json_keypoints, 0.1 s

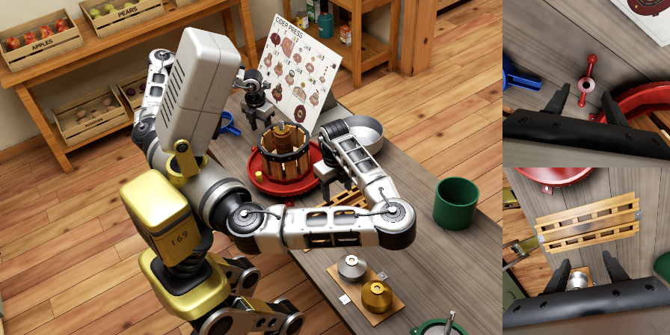R 359 -170 153, 0 1 -100, 99 -16 0, 60. L 443 283 60, 1 0 -100, 18 -98 0, 59. Base. Camera -253 -817 1139, 36 63 -69, 78 -61 -16
{"right": {"points": [359.5, -170.4, 273.5, 320.1, -163.1, 153.5, 398.7, -176.2, 153.4]}, "left": {"points": [441.9, 283.4, 180.4, 449.9, 244.5, 60.5, 435.3, 322.2, 60.4]}, "base": [0.0, 0.0, 0.000]}

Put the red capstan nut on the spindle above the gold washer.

{"right": {"points": [359.5, -170.4, 273.5, 320.2, -163.1, 153.6, 398.7, -176.2, 153.5]}, "left": {"points": [441.8, 283.3, 174.9, 449.9, 244.5, 54.9, 435.2, 322.2, 54.9]}}
